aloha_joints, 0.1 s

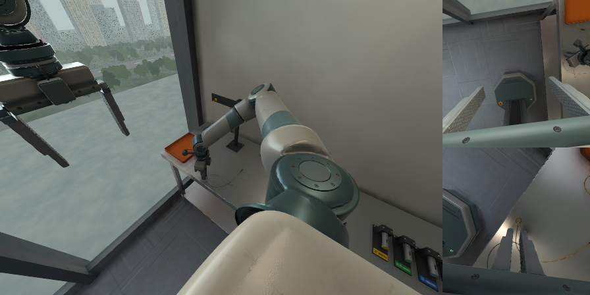R joints 84 61 -123 104 75 -53 -158, 501 -419 15, 0 1 -100, 45 -89 -1, 14. L joints 122 4 -96 89 -58 88 -98, 514 -95 497, 0 0 -100, 0 -100 0, 128. Torso joints 812. Camera 106 -69 742, 44 -58 -69, -79 -61 0
[2.135, 0.072, -1.678, 1.548, -1.009, 1.530, -1.707, 1.00, 1.459, 1.056, -2.151, 1.815, 1.316, -0.932, -2.753, 0.11, 0.812]

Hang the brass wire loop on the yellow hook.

[2.134, 0.073, -1.678, 1.547, -1.009, 1.530, -1.708, 1.00, 1.447, 1.051, -2.151, 1.806, 1.308, -0.922, -2.749, 0.11, 0.812]
